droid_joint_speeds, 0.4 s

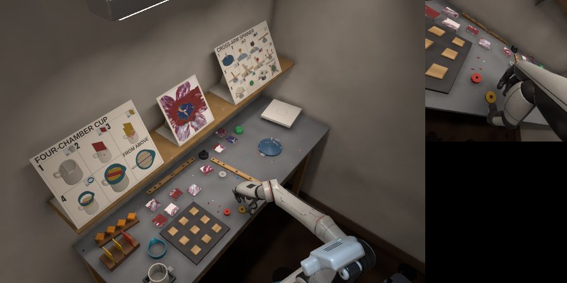R joints 2 -18 128 -7 40 -14, 516 11 833, -1 1 -100, 100 0 -1, 27, tips 23 33 161, 23 100 156, 9 62 106, -15 57 94, -30 55 85. Torso joints 256. Base. Camera -181 663 2202, 59 -40 -70, -55 -83 0

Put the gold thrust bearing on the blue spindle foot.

[0.00, 0.01, 0.02, 0.01, -0.03, 0.00, 0.79, 0.001, -0.009, -0.025, -0.001, 0.012, 0.003, 0.000, 0.001, 0.004, 0.001, -0.001, 0.004, 0.000, -0.001, 0.004, 0.000, 0.000, 0.000, 0.000]
